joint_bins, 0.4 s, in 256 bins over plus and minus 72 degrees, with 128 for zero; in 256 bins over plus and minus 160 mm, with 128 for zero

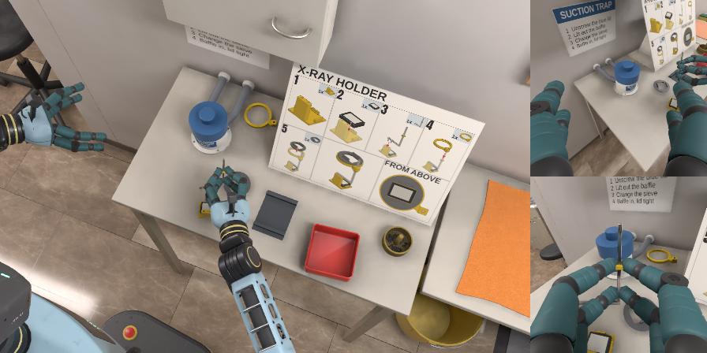R joints 17 50 -42 121 -162 22 -53, 526 -78 126, 75 61 -24, 61 -79 -10, 2, tips 19 -9 130, 19 10 131, -19 7 130, -19 -7 130. L joints 45 99 -46 140 -107 21 -67, 472 206 255, 74 -52 -43, -58 -82 0, 112, tips 19 66 131, 19 -66 131, -19 -66 131, -19 66 131. Torso joints 723. Base. Camera 154 -375 1252, 34 18 -92, 46 -89 0

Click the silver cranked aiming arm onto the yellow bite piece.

72 55 170 139 125 145 45 0 128 128 128 128 128 128 128 128 128 128 128 128 128 127 128 128 128 129 128 255 128 128 128 128 128 128 128 128 128 128 128 128 128 128 128 128
